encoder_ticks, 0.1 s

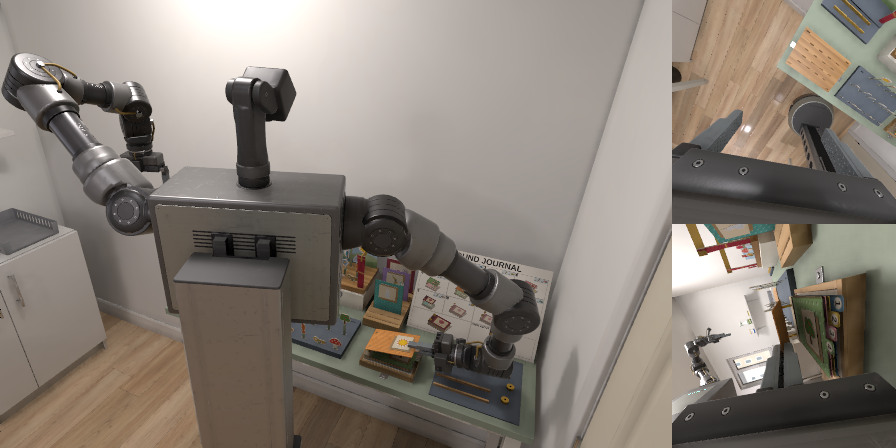R joints 7 62 -81 67 34 67 -41, 287 -394 888, 34 93 -16, -5 -15 -99, 3. L joints -24 133 24 117 -65 31 142, 425 436 1292, 0 0 -100, 0 -100 0, 110. Torso joints 918. Base. Camera -719 -216 1797, 89 6 -45, 8 -100 3
2127,2749,1125,2810,2433,2813,1581,3,1777,3559,2321,3378,1310,2398,3663,110,918,0,0,2048

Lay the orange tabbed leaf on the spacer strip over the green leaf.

2125,2738,1130,2794,2432,2819,1581,0,1777,3559,2322,3378,1310,2398,3663,110,918,0,0,2048
